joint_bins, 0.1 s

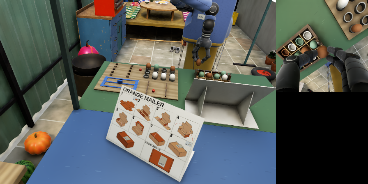R joints 115 15 -110 121 -67 14 -50, 581 53 981, 1 0 -100, -44 -90 0, 27, tips 0 -25 176, 15 25 178, -15 24 178. Torso joints 666. Base. Camera 1977 147 1604, -75 -32 -59, -42 91 3

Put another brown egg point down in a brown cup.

127 120 131 126 128 128 135 20 128 128 128 128 128 128 128 128 128 128 128 128 128
